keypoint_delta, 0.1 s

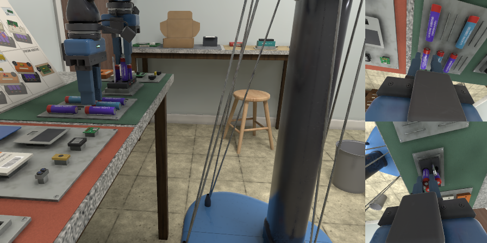R -170 106 804, 0 100 0, -100 0 10, 17. L -198 157 580, 0 100 -1, 9 1 100, 28. Base. Camera 1001, 0 35 94, 100 0 0

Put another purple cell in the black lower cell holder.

R500501500495501500504501500 L501501500
